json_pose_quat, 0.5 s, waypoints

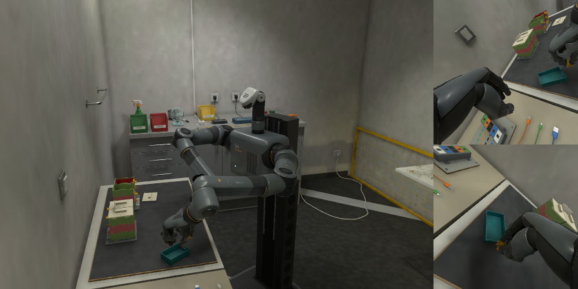R 548 116 909, -12 4 -99, 91 -39 -12, 3, tips 16 36 123, 24 54 124, 6 56 124, -14 43 56. L 703 303 1029, 3 -11 -99, -50 86 -11, 18, tips 17 -29 123, 25 -64 125, 6 -64 125, -13 -40 67. Base. Camera 1179 1187 1681, -57 -77 -29, -80 59 -1
{"right": {"position": [0.548, 0.116, 0.909], "rotation": [0.049, -0.833, -0.550, 0.038], "gripper": 0.003, "thumb": [0.016, 0.036, 0.123], "index": [0.024, 0.054, 0.124], "middle": [0.006, 0.056, 0.124], "ring": [-0.014, 0.043, 0.056]}, "left": {"position": [0.703, 0.303, 1.029], "rotation": [0.002, 0.262, -0.963, 0.057], "gripper": 0.018, "thumb": [0.017, -0.029, 0.123], "index": [0.025, -0.064, 0.125], "middle": [0.006, -0.064, 0.125], "ring": [-0.013, -0.040, 0.067]}, "base": [0.000, 0.000, 0.000]}

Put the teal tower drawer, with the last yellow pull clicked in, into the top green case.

{"right": {"position": [0.562, 0.115, 0.904], "rotation": [0.045, -0.724, -0.687, 0.045], "gripper": 0.000, "thumb": [0.022, 0.068, 0.107], "index": [0.023, 0.039, 0.117], "middle": [0.006, 0.043, 0.117], "ring": [-0.013, 0.043, 0.056]}, "left": {"position": [0.703, 0.303, 1.030], "gripper": 0.019, "middle": [0.006, -0.065, 0.124]}}
